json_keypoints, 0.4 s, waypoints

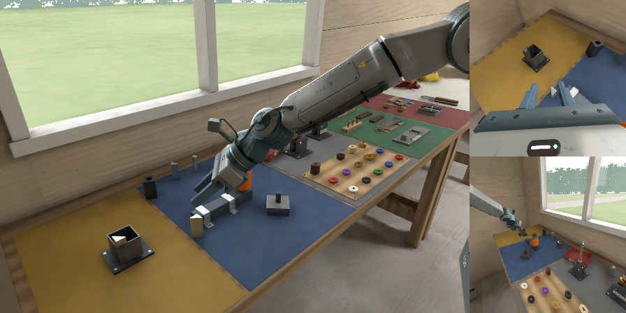R 732 188 983, 63 34 -70, 46 -89 -1, 40. Base. Camera 374 655 1381, 44 -77 -46, -88 -48 -2
{"arm": {"points": [657.2, 147.1, 1067.1, 718.4, 214.4, 983.2, 746.3, 161.0, 982.4]}, "base": [0.0, 0.0, 0.000]}

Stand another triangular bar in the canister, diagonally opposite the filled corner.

{"arm": {"points": [654.5, 132.2, 1031.6, 715.2, 199.0, 946.9, 743.5, 145.8, 946.7]}}
